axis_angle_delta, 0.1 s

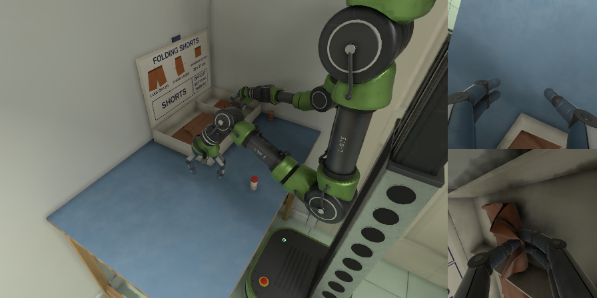R 652 -389 43, 57 0 -82, -82 -1 -57, 0, tips 0 -11 144, 12 3 146, -12 4 146. L 427 209 162, 0 1 -100, 91 42 0, 70, tips 0 45 146, 12 -43 147, -12 -43 147. Base. Camera 46 737 822, 39 -66 -65, -85 -52 2

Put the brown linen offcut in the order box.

right position: -0.2 0.0 -0.3; rotation: 0.12 0.97 0.22 0.1; gripper: 0.0; thumb: 0.0 2.8 -1.6; index: 0.0 -2.2 -1.2; middle: 0.0 -2.3 -1.2
left position: 0.0 0.0 0.0; thumb: 0.0 0.0 0.0; index: 0.0 0.0 0.0; middle: 0.0 0.0 0.0
base: 0.0 0.0 0.0
